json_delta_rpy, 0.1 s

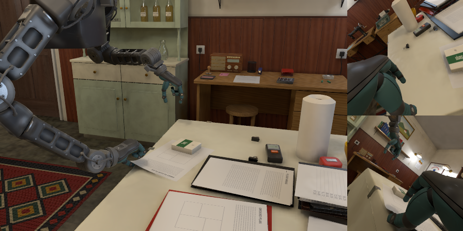R 205 -125 30, 46 49 -74, 52 53 67, 25, tips 31 17 124, 15 71 125, 6 44 74, -10 41 66. L 336 216 156, 0 1 -100, -98 18 0, 35, tips 15 -12 124, 15 -81 125, 6 -44 74, -10 -40 66. Base. Camera 323 -1153 539, 1 95 -32, 100 -1 -1

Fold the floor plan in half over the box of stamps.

{"right": {"position": {"x": 9.4, "y": -7.0, "z": -0.4}, "rotation": {"roll": -0.1, "pitch": 0.4, "yaw": 1.9}, "grip": 0.11}}
